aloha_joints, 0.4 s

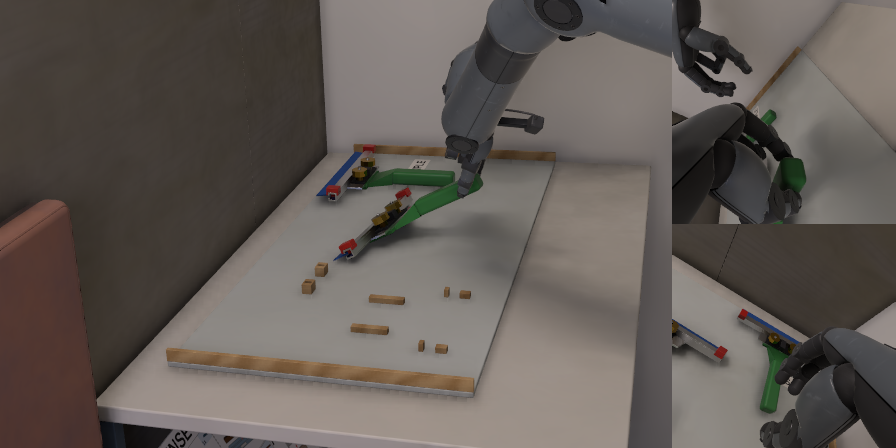R joints 42 101 -52 116 67 -48 53, 579 -417 159, 0 1 -100, 98 -18 0, 40, tips 17 18 124, 26 75 124, 6 75 125, -13 40 67. L joints 114 18 -126 81 17 9 89, 553 -214 105, 23 -7 -97, -10 99 -9, 10, tips 14 -27 123, 25 -64 125, 6 -45 63, -14 -43 56. Torso joints 622. Camera 238 1329 650, 30 -88 -36, -95 -30 -5
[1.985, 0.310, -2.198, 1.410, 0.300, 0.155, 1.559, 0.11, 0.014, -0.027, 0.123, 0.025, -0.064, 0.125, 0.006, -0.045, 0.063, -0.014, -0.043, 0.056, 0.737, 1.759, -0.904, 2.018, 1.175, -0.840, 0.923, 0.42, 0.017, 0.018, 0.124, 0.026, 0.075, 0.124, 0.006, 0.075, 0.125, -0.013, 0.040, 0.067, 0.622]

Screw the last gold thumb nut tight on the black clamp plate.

[1.790, 0.367, -2.072, 1.582, 0.041, -0.275, 1.439, 0.00, 0.021, -0.056, 0.112, 0.023, -0.036, 0.112, 0.006, -0.045, 0.063, -0.013, -0.043, 0.056, 0.733, 1.757, -0.906, 2.017, 1.169, -0.835, 0.927, 0.42, 0.017, 0.019, 0.124, 0.026, 0.075, 0.124, 0.006, 0.074, 0.125, -0.013, 0.040, 0.066, 0.624]
